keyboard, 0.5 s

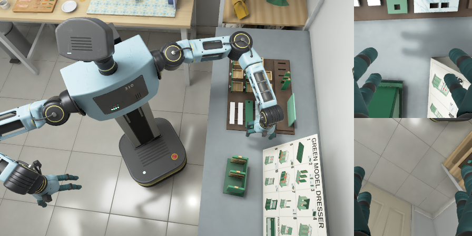R -493 923 147, 0 100 0, 89 0 46, 112, tips 19 -66 131, 19 66 131, -19 66 131, -19 -66 131. L 295 1131 433, 1 100 7, 99 1 -16, 85, tips 19 51 131, 19 -51 132, -19 -51 131, -19 51 131. Base. Camera 1261, -7 91 42, 100 7 0

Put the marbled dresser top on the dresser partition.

L> d43 f24 w94 k3 q2
